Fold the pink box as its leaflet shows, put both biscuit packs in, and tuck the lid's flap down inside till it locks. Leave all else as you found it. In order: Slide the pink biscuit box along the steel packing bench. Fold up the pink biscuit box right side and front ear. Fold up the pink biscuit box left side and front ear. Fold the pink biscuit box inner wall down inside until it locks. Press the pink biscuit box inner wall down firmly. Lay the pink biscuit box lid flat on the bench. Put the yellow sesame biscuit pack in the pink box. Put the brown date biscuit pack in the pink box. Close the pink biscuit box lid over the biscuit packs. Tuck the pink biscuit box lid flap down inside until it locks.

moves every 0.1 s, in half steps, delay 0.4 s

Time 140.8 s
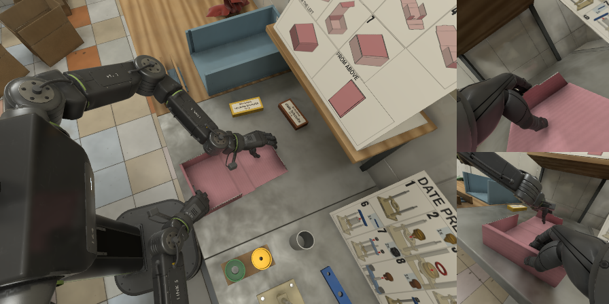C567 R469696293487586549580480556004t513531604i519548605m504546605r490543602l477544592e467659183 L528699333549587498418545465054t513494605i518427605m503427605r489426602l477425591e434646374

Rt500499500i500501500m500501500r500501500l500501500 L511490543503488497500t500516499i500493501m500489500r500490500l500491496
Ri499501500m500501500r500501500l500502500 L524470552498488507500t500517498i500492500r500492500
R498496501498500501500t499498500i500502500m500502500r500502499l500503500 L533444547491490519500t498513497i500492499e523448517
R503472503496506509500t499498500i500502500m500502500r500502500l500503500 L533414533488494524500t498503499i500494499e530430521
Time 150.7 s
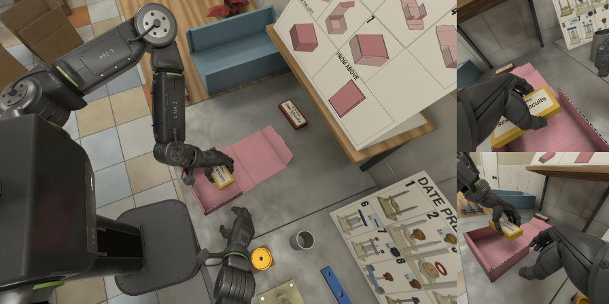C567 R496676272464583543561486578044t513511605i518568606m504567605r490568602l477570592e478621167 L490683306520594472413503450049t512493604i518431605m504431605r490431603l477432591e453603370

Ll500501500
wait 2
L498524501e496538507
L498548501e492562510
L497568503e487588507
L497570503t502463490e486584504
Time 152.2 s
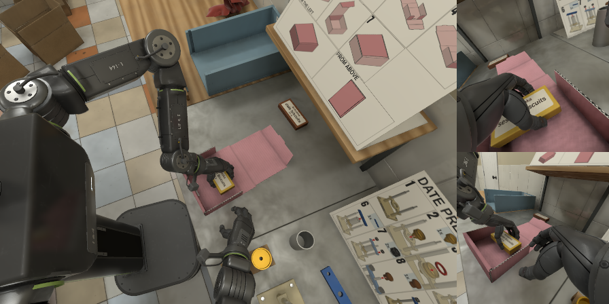C567 R496677272464583543561486578044t513511605i518568606m504567605r490568602l477570592e478621167 L490699306519594472414503450049t512493604i518431605m503431605r489431602l477431592e450622372

R516462490505504497500 Lt500480497i500510499m500506499r500502500l500501500
R535426476508508492500 Lt499500500i500500501m500501500r500500501l500499500
R549396466512512489500 Lt500501500i500499500m500499500r500499500
R554390463512514489500 L498494499t500501500i500498500m500498500r500498500l500498500
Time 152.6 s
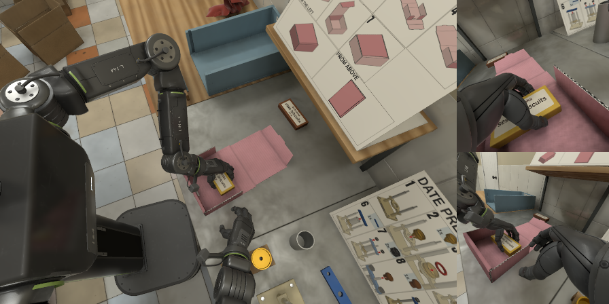C567 R496676272464583543561486578044t513511605i518568606m504567605r490568602l477570592e478621167 L490701306520594472414503450049t513493604i518431605m503431605r489431602l476432591e449624372

R554388463512514489500 L498472501t500501500i500498500m500497500r500497500l500497500
R554388463513514488500 L498446501t500502500i500497500m500497500r500497500l500497500
R554388463513514488500 L498426501t500507500i500492500m500492500r500492500l500493500e499452513
R554390463513514488500 L498420501t500510500i500488500m500488500r500488500l500490498e499450511
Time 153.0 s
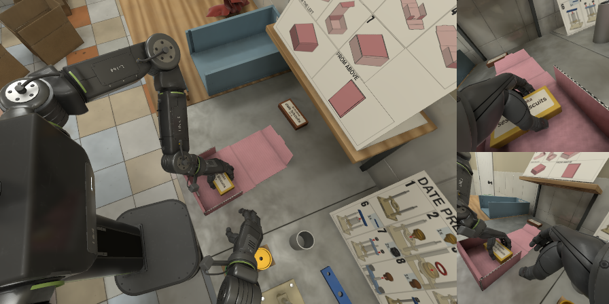C567 R503665268470583548564480574044t513511605i518568606m504567605r490568602l477570592e475618163 L490701306520594472414503450053t513496604i518430606m503430605r489431602l476431591e449624372

R554388463512516489500 L498420501t500509500m500488500r500488500l500490497e497446513
R550396464512514489500 L498424501m500493500l500493497e495452512
R535424476508510492500 L498446501t500501500l500496498
R517458487 L498470501
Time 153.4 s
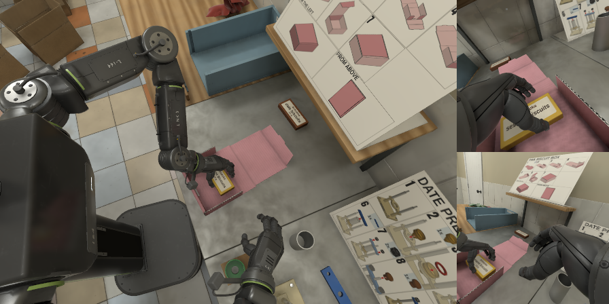C567 R513646262480581556568471567044t513511605i518568606m504567605r490568602l477570592e470613158 L490693306520594472414503450063t513500604i518424606m503424605r489425603l476425591e449620373

hold
hold
hold
hold
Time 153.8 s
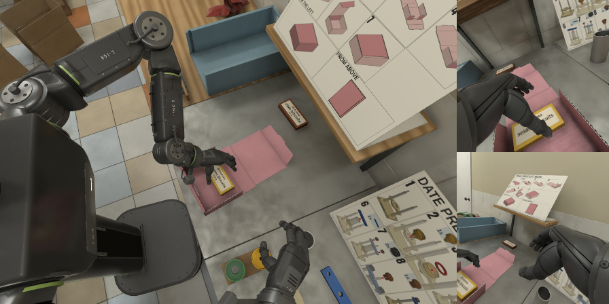C567 R521631257489578561571463560044t513511605i518568606m504567605r490568602l477570592e466609155 L490681306520594472414503450078t513507604i518416606m503415606r489415603l476416588e448612375

hold
B500501500
B504507503
B509520509
B516534516
B521546521
B524553524
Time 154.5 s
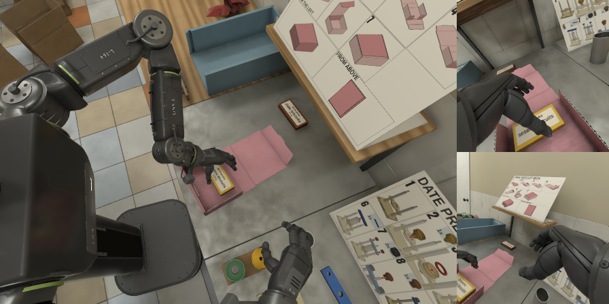C567 R521630256489578562571463560044t513511605i518568606m504567605r490568602l477570592e466609155 L490681306520594472414503450078t513506604i518416606m503415606r489415603l477417588e448611375

B524555524
B523552523
B520545520
B515533515
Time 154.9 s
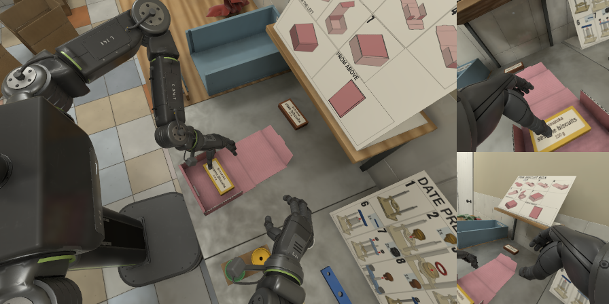C567 R524630279486578561568463563044t513511605i518568606m504567605r490568602l477570592e476609179 L491681327521594473416503446078t513506604i518416606m503415606r489415603l477417588e444611398

L498498494502500499500 B509519509
hold
hold
hold
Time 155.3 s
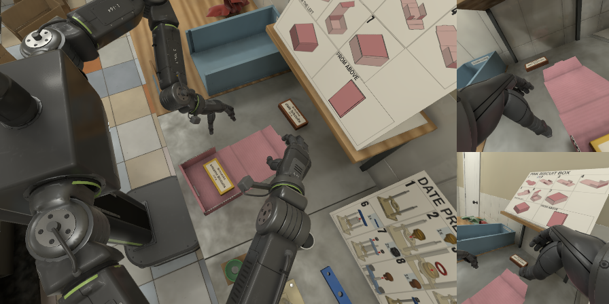C567 R526630307483578560564463567044t513511605i518568606m504567605r490568602l477570592e482609199 L490681354522594474419503441078t513506604i518416606m503415606r489415603l477417588e441611417

hold
hold
hold
hold
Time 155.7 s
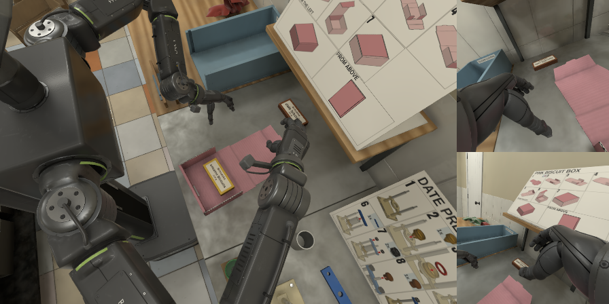C567 R526630313482578560563463568044t513511605i518568606m504567605r490568602l477570592e484609206 L490681359523594475420503440078t513506604i518416606m503415606r489415603l477417588e440612423

hold
hold
hold
hold
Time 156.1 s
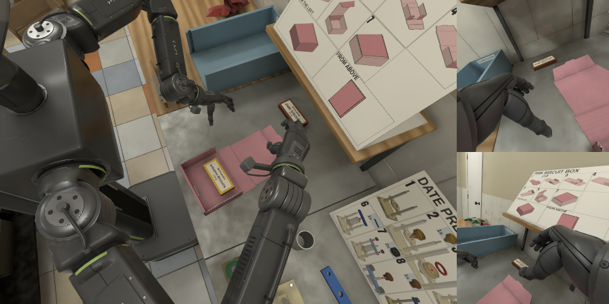C567 R527630314482578560563463568044t513511605i518568606m504567605r490568602l477570592e484609206 L490681360523594475420503440078t513506604i518416606m503415606r489415603l477417588e440612423

hold
L536502509500502500500
L574504516500506500500e512492491
L605506522500508500500e519486487
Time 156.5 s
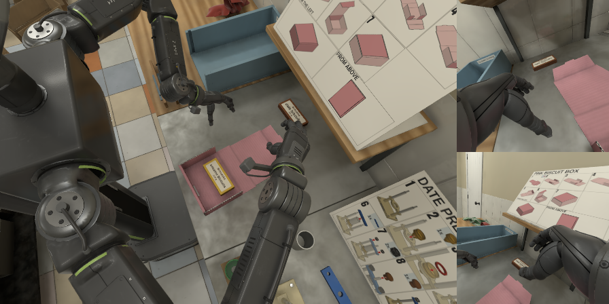C567 R526630313482578560563463568044t513511605i518568606m504567605r490568602l477570592e484609206 L490681359523594475420503440078t513506604i518416606m503415606r489415603l477417588e440612423

L614504524499510498500e524488481
L616504525499508498500e527490478
L616502525499508498500e534492470
L614504526499508498500e540494463
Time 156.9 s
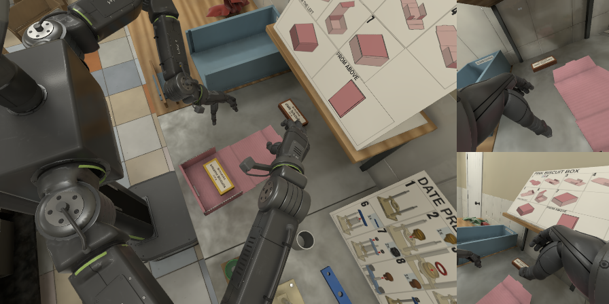C567 R526630314482578560563463568044t513511605i518568606m504567605r490568602l477570592e484609206 L497682361522594475419503441078t513506604i518416606m503415606r489415603l477417588e441611421

L614504526499510498500
L614504526499510498500
L616504525499508498500
L616504525499508498500e548510440
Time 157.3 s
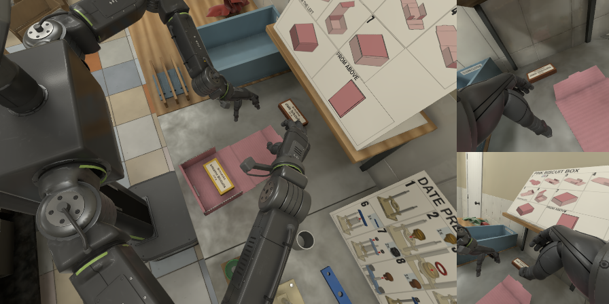C567 R527630314482578560563463568044t513511605i518568606m504567605r490568602l477570592e484609206 L514683364521594473416503445078t513506604i518416606m503415606r489415603l477417588e445609418

L614506524499508498500e553512428
L609508523501508498500e547528426
L596508520501506496500e539546430
L564508514501504496500
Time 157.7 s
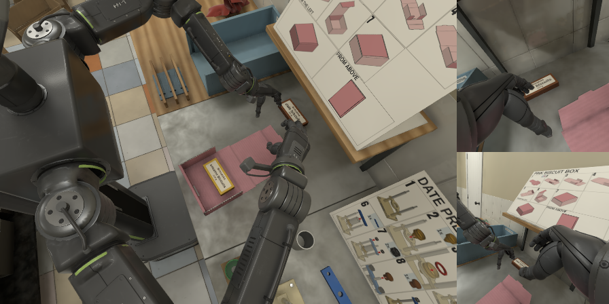C567 R527630313482578560563463568044t513511605i518568606m504567605r490568602l477570592e484609206 L536684369519594472413502450078t513506604i518416606m503415606r489415603l477417588e454610409

L531504508
hold
hold
hold
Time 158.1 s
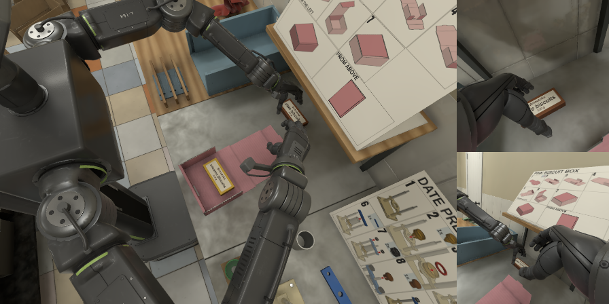C567 R527630313482578560563463568044t513511605i518568606m504567605r490568602l477570592e484609206 L552686372517594471411502454078t513506604i518416606m503415606r489415603l477417588e460613400

hold
L504520507500498500500
L509542512500496500500
L509558512
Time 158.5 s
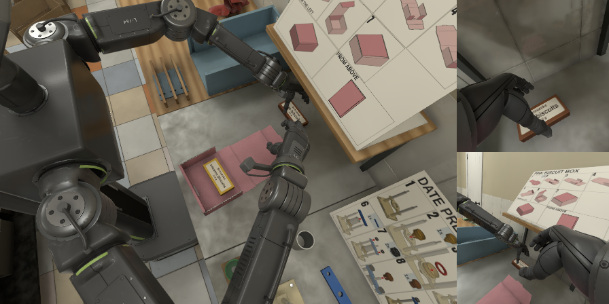C567 R526630313482578560563463568044t513511605i518568606m504567605r490568602l477570592e484609206 L557687373518594471411503455078t513506604i518416606m503415606r489415603l477417588e461616397

L504560509500496500500
L499558504
L496554501
L494538502
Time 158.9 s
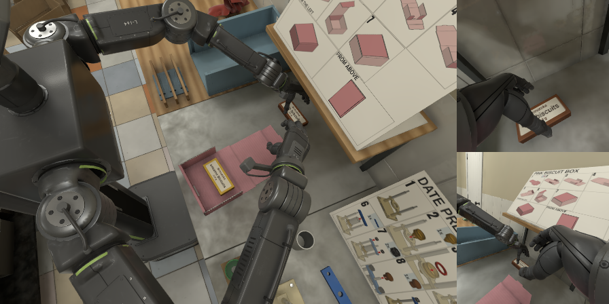C567 R526630313482578560563463568044t513511605i518568606m504567605r490568602l477570592e484609206 L558689374518594471411503454078t513506604i518416606m503415606r489415603l477417588e462618395

hold
hold
hold
hold
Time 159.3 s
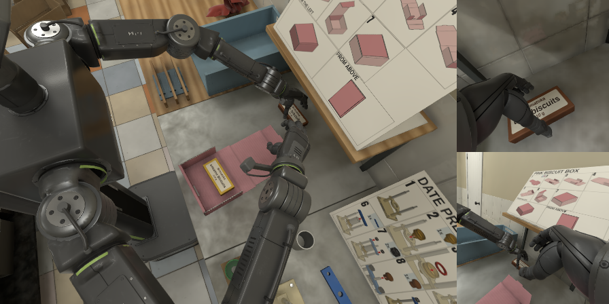C567 R527630313482578560563463568044t513511605i518568606m504567605r490568602l477570592e484609206 L559701375518594471412503453078t513506604i518416606m503415606r489415603l477417588e462628388

hold
hold
hold
L494496500
hold
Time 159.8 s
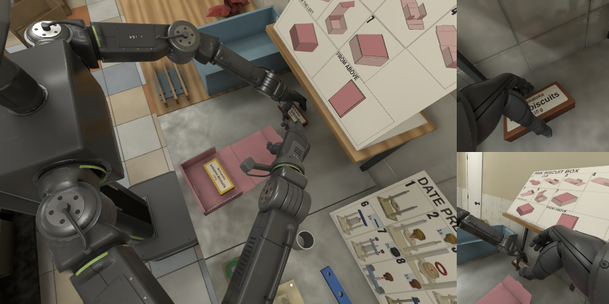C567 R527630313482578560563463568044t513511605i518568606m504567605r490568602l477570592e484609206 L559702375519594471412503453078t513506604i518416606m503415606r489415603l477417588e462629388

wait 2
Lt500497500i500502500m500502500r500502500l500503501
Lt500491500i500507500m500508500r500507500l500508503
Lt500488500i500511500m500511500r500511500l500512503
Lt500489500i500510500m500511500r500511500l500513501
Lt500489500i500510500m500512500r500511500
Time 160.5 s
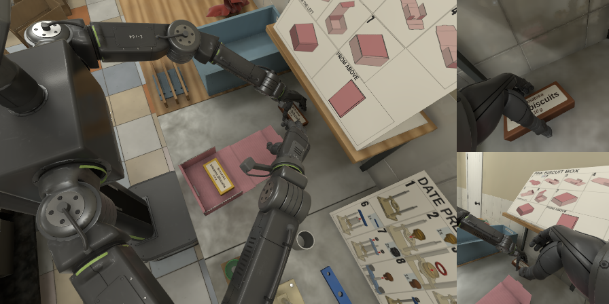C567 R526630313482578560563463568044t513511605i518568606m504567605r490568602l477570592e484609206 L558702375519594471412503453078t513506604i518416606m503415606r489415603l477417588e462629388

Lt500502500i500510500m500511500r500511500l500495499
Lt500493500i500501500m500500499r500503500l500497499
Lt500478497i499506499m500501499l500499500
Lt502461492i499511499m500502499l500501500
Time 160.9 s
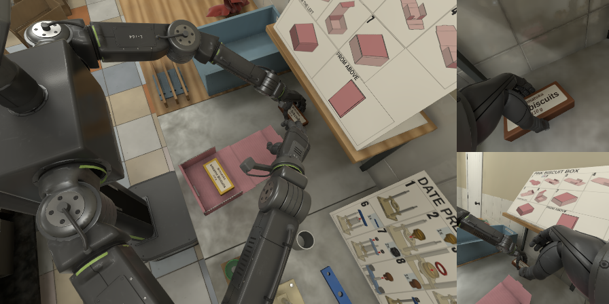C567 R527630313482578560563463568044t513511605i518568606m504567605r490568602l477570592e484609206 L558702375519594471412503453058t513497605i518426606m503425606r489425603l477430593e462629388

Lt502462491i499517498m501507499r501506499l500501500
Lt503463489i500523496m501514497
Lt502465490i500525496l500501500
L496496499t502464489r500508499
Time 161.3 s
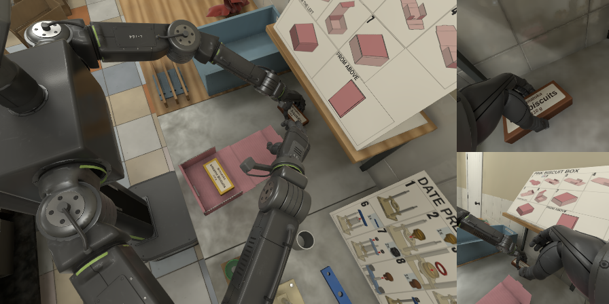C567 R527630313482578560563463568044t513511605i518568606m504567605r490568602l477570592e484609206 L558702375519594471412503453051t513494605i518429606m503430605r489431603l477430592e462629388

Li499523496m500513498l500501500
L496492501
L494482502
L494466502
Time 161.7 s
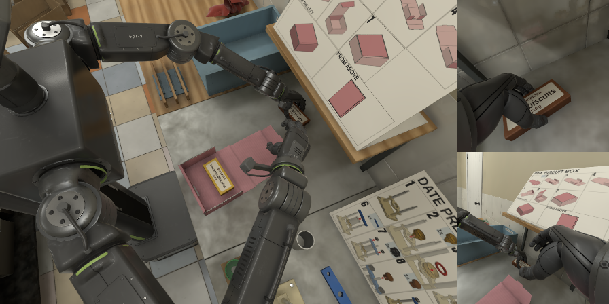C567 R527630313482578560563463568044t513511605i518568606m504567605r490568602l477570592e484609206 L558702375519594471412503453049t514490605i518428605m503429605r490430602l477430592e462629388

L492446500e501456527
L489428497
L471424491
L447430481
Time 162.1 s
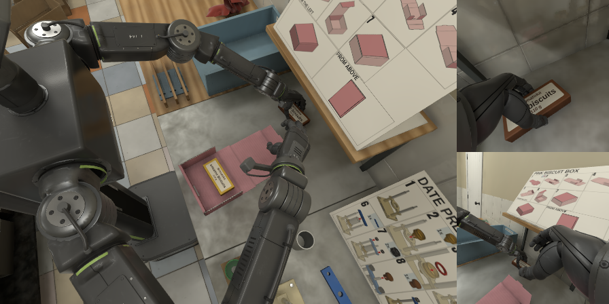C567 R527630313482578560563463568044t513511605i518568606m504567605r490568602l477570592e484609206 L558701375519594471412503453049t514491605i517429605m503430605r489431602l477431592e462627390

L419444468
L399456454t500463489i501522497m501511498r501507499
L391470440e465468555
L392480427498500501500e476480535
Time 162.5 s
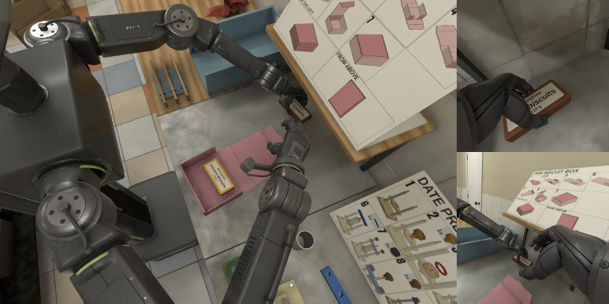C567 R527630313482578560563463568044t513511605i518568606m504567605r490568602l477570592e484609206 L557692374519594472412503453049t514491605i517429605m503430605r489431602l477431592e462620395

L397490413e490492515
L398496405e500504500
L402498402500500500500e504512493
L402500402e512516482
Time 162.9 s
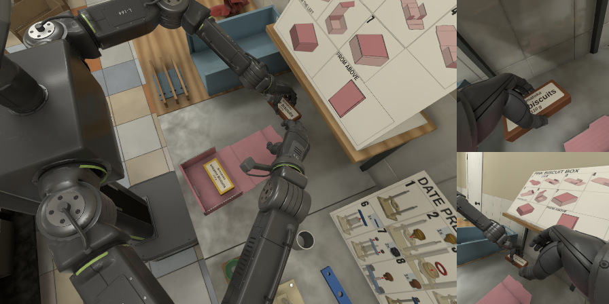C567 R526630314482578560563463568044t513511605i518568606m504567605r490568602l477570592e484609206 L543684368519594472412504452049t514491605i518429606m503430605r489431602l477431592e456612407

L402500402498498501500e519520470
L401502400e525518462
L403500399499498502500e529522453
L403502399e532526442
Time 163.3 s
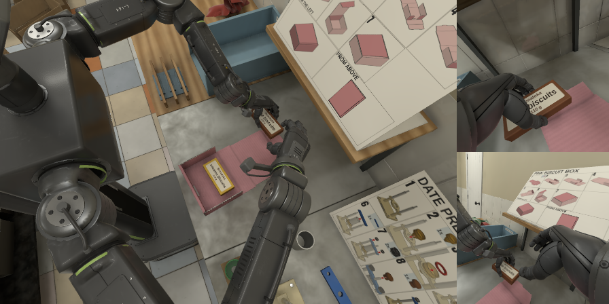C567 R527630313482578560563463568044t513511605i518568606m504567605r490568602l477570592e484609206 L527682353520594472412504452049t513491605i518429606m504430605r490431602l477431592e454611408

L403500399e539510428
L403498397e554458393
Re502500501 L403498399500498500500e561412354
L407500407e553394331
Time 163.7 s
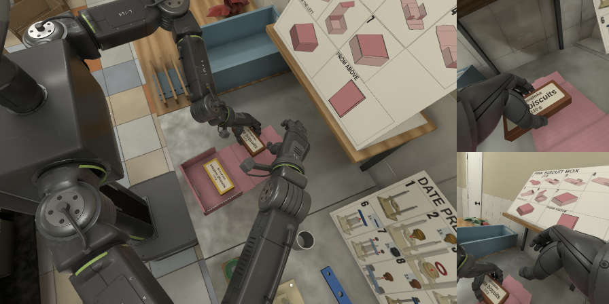C567 R526630313482578560563463568044t513511605i518568606m504567605r490568602l477570592e484609206 L511683336520594472413504451049t513491605i519429606m504430605r490431602l477431592e458614403

L434502437e530420370
L463500468
hold
hold
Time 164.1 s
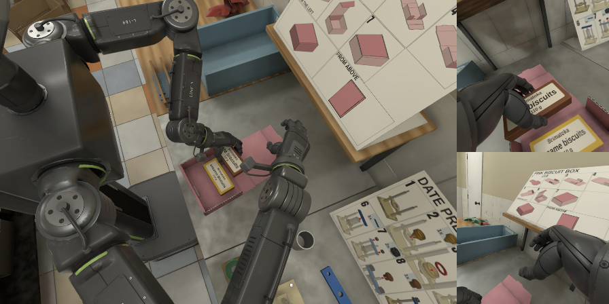C567 R526630314482578560563463568044t513511605i518568606m504567605r490568602l477570592e484609206 L495682319520594471413503450049t513491605i519430606m504430605r490431602l477431592e466610388

hold
hold
hold
hold
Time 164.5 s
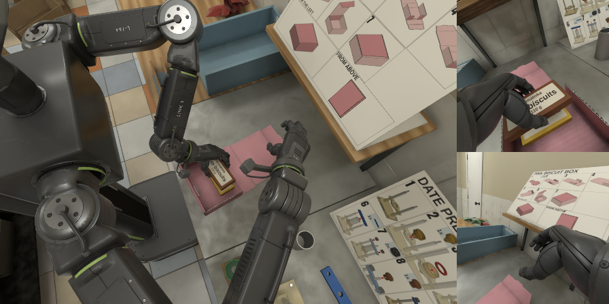C567 R526630313482578560563463568044t513511605i518568606m504567605r490568602l477570592e484608206 L487683311521594472414504449049t513491605i519430606m504430605r490431602l477431592e470600371

L498500501
hold
hold
hold
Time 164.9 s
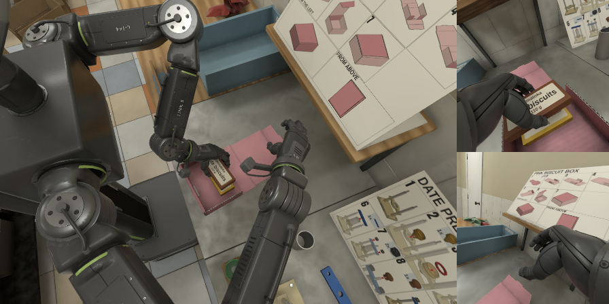C567 R527630313482578560563463568044t513511605i518568606m504567605r490568602l477570592e484608206 L487683311520594472414504450049t513491605i519430606m504430605r490431602l477431592e470600371

L498522501
L497546503e502546501
Re501502502 L497560503e502560501
L497556503e501556502
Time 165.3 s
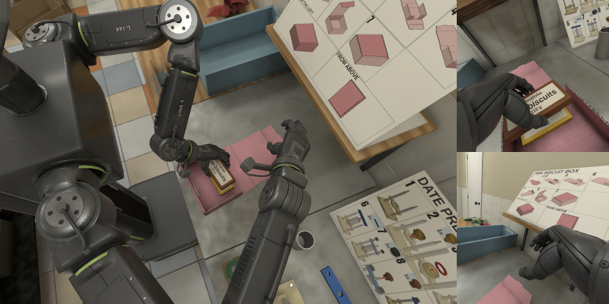C567 R527630313482578560563463568044t513511605i518568606m504567605r490568602l477570592e484608206 L487683311520594472414504450049t513491605i519430606m504430605r490431602l477431592e470600371

L497542503e499544502
L496530501
L498516501
hold
